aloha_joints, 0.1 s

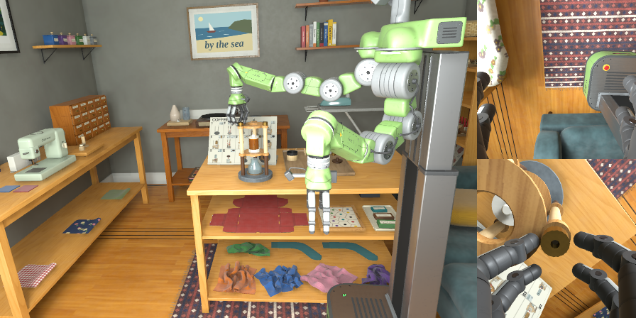R joints 16 64 24 18 130 135 63, 669 -375 312, 0 1 -100, 64 77 1, 33, tips 18 -24 146, 18 25 146, -18 24 146, -18 -24 146. L joints 48 -25 86 57 75 -164 117, 326 475 218, 1 0 -100, 0 -100 0, 126, tips 18 74 147, 18 -74 147, -18 -74 147, -18 74 147. Torso joints 746. Base. Camera 394 1386 685, 15 -94 -31, -99 -14 -5
[0.838, -0.439, 1.510, 0.990, 1.303, -2.870, 2.037, 1.00, 0.018, 0.074, 0.147, 0.018, -0.074, 0.147, -0.018, -0.074, 0.147, -0.018, 0.074, 0.147, 0.283, 1.109, 0.423, 0.321, 2.262, 2.361, 1.105, 0.26, 0.018, -0.024, 0.146, 0.018, 0.025, 0.146, -0.018, 0.024, 0.146, -0.018, -0.024, 0.146, 0.746, 0.000, 0.000, 0.000]

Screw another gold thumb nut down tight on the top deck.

[0.839, -0.441, 1.517, 0.985, 1.305, -2.872, 2.038, 1.00, 0.018, 0.074, 0.147, 0.018, -0.074, 0.147, -0.018, -0.074, 0.147, -0.018, 0.074, 0.147, 0.268, 1.121, 0.458, 0.246, 2.303, 2.301, 0.618, 0.26, 0.018, -0.025, 0.146, 0.018, 0.025, 0.146, -0.018, 0.025, 0.146, -0.018, -0.025, 0.146, 0.745, 0.000, 0.000, 0.000]
